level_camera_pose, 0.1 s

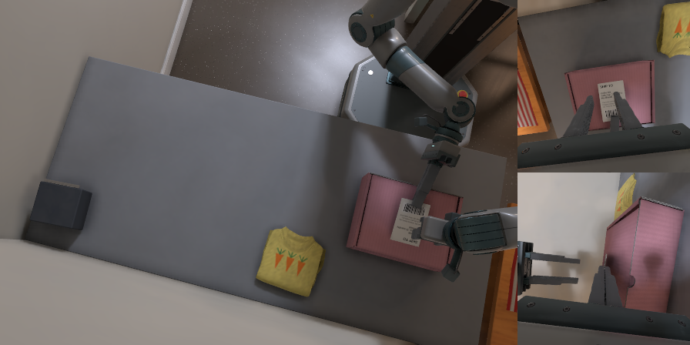R 411 1131 130, -42 19 -89, 7 98 18, 0. L 408 1068 39, 0 100 0, -97 0 26, 45. Base. Camera 1245, 0 98 18, 100 0 0
R603783283458519411507598518000 L602767260500600500403500526045 B500500500

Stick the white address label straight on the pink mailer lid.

R603784283459525413508597524003 L599770260500600500403500526045
